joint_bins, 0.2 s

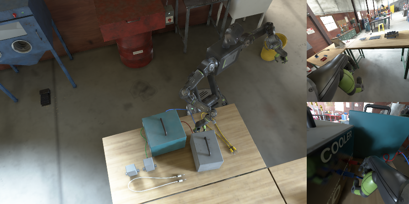R joints 20 74 -39 103 25 -99 157, 388 -590 60, 39 -35 -85, -55 -83 9, 15, tips 17 26 106, 17 68 108, 6 44 74, -10 41 66, -21 39 59. L joints 23 87 8 140 69 -77 75, 401 299 337, 34 -24 -91, -91 -32 -26, 15, tips 17 -26 107, 17 -68 108, 6 -43 75, -10 -40 67, -21 -39 59. Torso joints 474. Base. Camera 874 -1317 2040, -43 26 -86, 60 80 -6

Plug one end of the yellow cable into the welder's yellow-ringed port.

137 138 132 146 141 113 121 40 128 128 128 128 128 128 128 128 128 128 128 128 128 128 128 128 129 127 128 128 129 128 40 128 128 128 128 128 128 128 128 128 128 128 128 128 128 128 128 128 128 128
